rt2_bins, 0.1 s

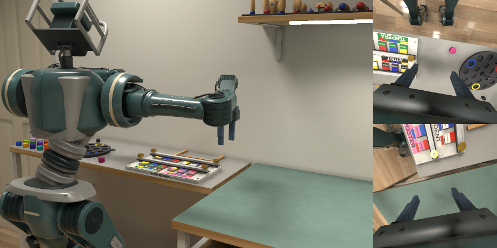R 316 -479 173, 0 0 -100, 99 -14 0, 80. L 385 31 176, 0 0 -100, 21 98 0, 80. Base. Camera -1063 -906 514, 90 38 -19, 39 -92 1

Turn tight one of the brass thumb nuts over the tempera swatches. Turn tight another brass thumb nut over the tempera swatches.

1 128 128 128 128 128 128 71 128 128 128 128 128 128 69 128 128 128
